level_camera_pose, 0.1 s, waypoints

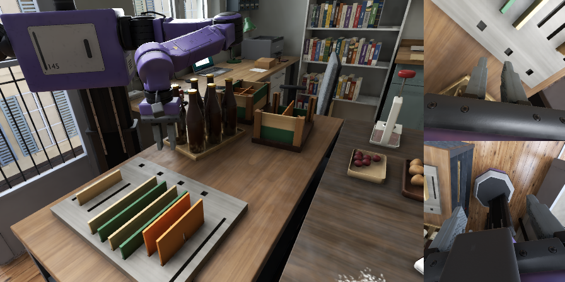R -671 33 544, 0 100 0, -97 0 22, 94. L -134 322 577, 0 100 0, -100 0 4, 24. Base. Camera 446, -2 48 88, 100 4 0
R332508386500600500403500522094 L467581394500600500400500504024 B500500500

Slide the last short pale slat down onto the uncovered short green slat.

L442586383500600500406500533024
